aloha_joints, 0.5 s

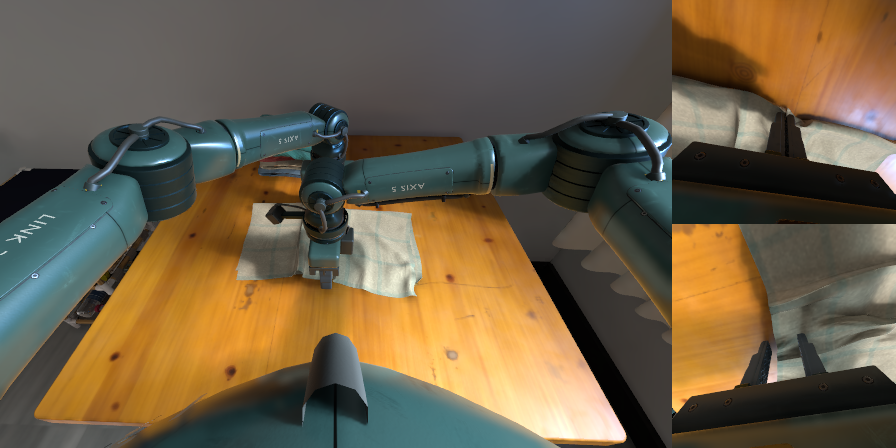R joints 89 11 -104 94 -92 76 -4, 412 16 764, 0 1 -100, 100 -4 0, 37. L joints 87 -2 -104 42 -81 79 41, 584 13 767, -1 -1 -100, -3 -100 1, 2. Torso joints 281. Base. Head 0 46. Camera 109 0 1210, 70 0 -72, 0 -100 0
[1.511, -0.029, -1.811, 0.726, -1.417, 1.373, 0.711, 0.02, 1.551, 0.200, -1.813, 1.644, -1.612, 1.319, -0.078, 0.34, 0.281, 0.000, 0.000, 0.000, -0.002, 0.802]

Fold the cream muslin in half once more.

[1.506, -0.033, -1.812, 0.718, -1.416, 1.373, 0.707, 0.03, 1.545, 0.191, -1.814, 1.608, -1.607, 1.323, -0.103, 0.20, 0.280, 0.000, 0.000, 0.000, -0.002, 0.801]
